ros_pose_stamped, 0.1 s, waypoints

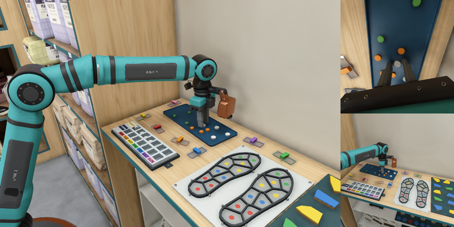R 840 -153 23, 0 0 -100, 93 36 0, 27. Camera 327 -867 523, 41 79 -46, 87 -49 -7
pose: {position: {x: 0.8402, y: -0.1528, z: 0.0226}, orientation: {x: 0.565, y: 0.825, z: -0.001, w: 0.001}}
gripper: {position: 0.0267}

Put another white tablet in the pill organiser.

pose: {position: {x: 0.8403, y: -0.1528, z: 0.0213}, orientation: {x: 0.565, y: 0.825, z: 0.001, w: 0.000}}
